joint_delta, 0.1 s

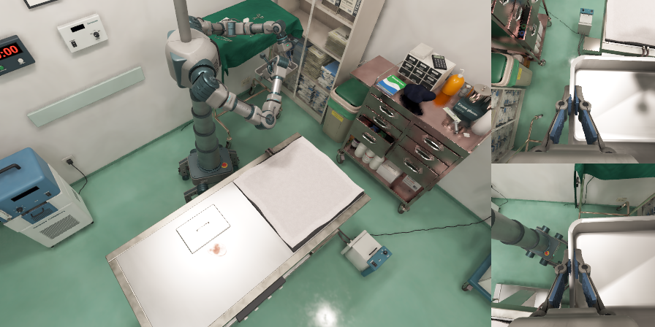R joints 50 17 -51 104 -97 96 -48, 376 44 295, -30 50 -82, 86 51 -1, 3. L joints 56 35 -48 92 -108 76 -19, 585 127 299, 28 -48 -83, -87 -50 0, 3. Torso joints 514. Base. Camera -65 -1236 1453, 15 52 -84, 97 -25 2

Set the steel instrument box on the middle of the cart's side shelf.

R500500501498500499500497 L499501500502501499497497 B553498541
